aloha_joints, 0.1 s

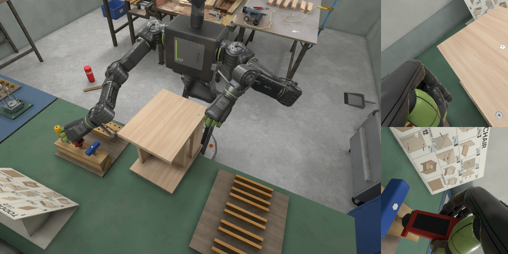R joints 68 14 -57 54 1 -93 24, 667 -292 994, -16 -69 -70, 97 -24 1, 39, tips 15 17 124, 20 69 125, 4 72 125, -13 74 121, -28 72 109. L joints 76 66 -47 116 84 -83 39, 455 246 1153, -4 -21 -98, -98 21 -1, 0, tips 21 -44 80, 18 -48 125, 7 -44 74, -10 -40 67, -22 -39 59. Torso joints 459. Base. Camera 995 379 1778, -60 -22 -77, -41 91 6
[1.320, 1.152, -0.817, 2.024, 1.472, -1.442, 0.683, 0.00, 0.021, -0.044, 0.080, 0.018, -0.048, 0.125, 0.007, -0.044, 0.074, -0.010, -0.040, 0.067, -0.022, -0.039, 0.059, 1.193, 0.250, -0.996, 0.947, 0.012, -1.618, 0.413, 0.41, 0.015, 0.017, 0.124, 0.020, 0.069, 0.125, 0.004, 0.072, 0.125, -0.013, 0.074, 0.121, -0.028, 0.072, 0.109, 0.459, 0.000, 0.000, 0.000]

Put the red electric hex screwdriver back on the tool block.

[1.320, 1.152, -0.817, 2.025, 1.473, -1.442, 0.683, 0.00, 0.021, -0.045, 0.081, 0.017, -0.048, 0.124, 0.007, -0.044, 0.074, -0.010, -0.040, 0.066, -0.022, -0.039, 0.060, 1.199, 0.238, -0.997, 0.923, 0.002, -1.625, 0.424, 0.39, 0.015, 0.016, 0.124, 0.020, 0.070, 0.125, 0.004, 0.073, 0.125, -0.013, 0.075, 0.121, -0.028, 0.073, 0.109, 0.459, 0.000, 0.000, 0.000]
